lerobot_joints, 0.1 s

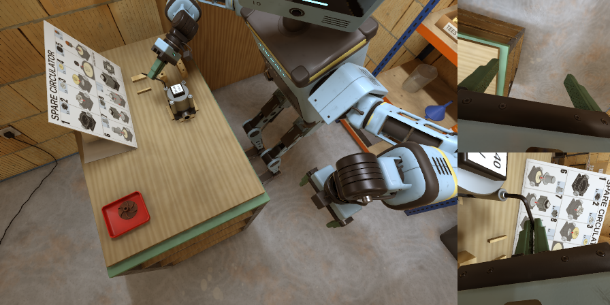R joints 105 61 -73 134 -140 64 -38, 538 -190 168, 81 28 -51, 42 32 85, 4. L joints 60 113 -12 121 119 -99 24, 307 463 232, 0 0 -100, 0 100 0, 110. Torso joints 406. Base. Camera 589 470 838, -21 -36 -91, -89 46 3
{"right_j1.pos": 104.7, "right_j2.pos": 60.9, "right_j3.pos": -72.8, "right_j4.pos": 134.1, "right_j5.pos": -139.5, "right_j6.pos": 64.5, "right_j7.pos": -38.2, "right_grip.pos": 4, "left_j1.pos": 59.6, "left_j2.pos": 113.3, "left_j3.pos": -11.9, "left_j4.pos": 120.6, "left_j5.pos": 118.7, "left_j6.pos": -98.6, "left_j7.pos": 23.7, "left_grip.pos": 100, "t1.pos": 405.5, "forward.pos": 0.0, "left.pos": 0.0, "turn_left.pos": 0.0}

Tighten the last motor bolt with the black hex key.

{"right_j1.pos": 104.7, "right_j2.pos": 57.0, "right_j3.pos": -72.7, "right_j4.pos": 137.0, "right_j5.pos": -144.7, "right_j6.pos": 77.9, "right_j7.pos": -28.5, "right_grip.pos": 0, "left_j1.pos": 59.7, "left_j2.pos": 113.3, "left_j3.pos": -11.9, "left_j4.pos": 120.7, "left_j5.pos": 118.8, "left_j6.pos": -98.7, "left_j7.pos": 23.8, "left_grip.pos": 100, "t1.pos": 405.5, "forward.pos": 0.0, "left.pos": 0.0, "turn_left.pos": 0.0}
